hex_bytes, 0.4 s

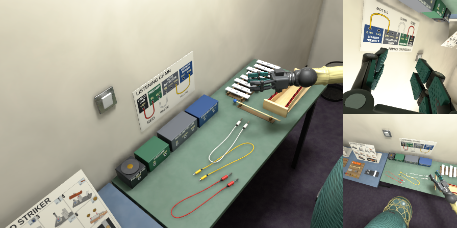R 292 834 1094, -100 4 3, -4 -7 -100, 55. Camera 1133, -6 67 74, 100 9 0

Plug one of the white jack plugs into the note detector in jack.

8A97D482E74485979D823
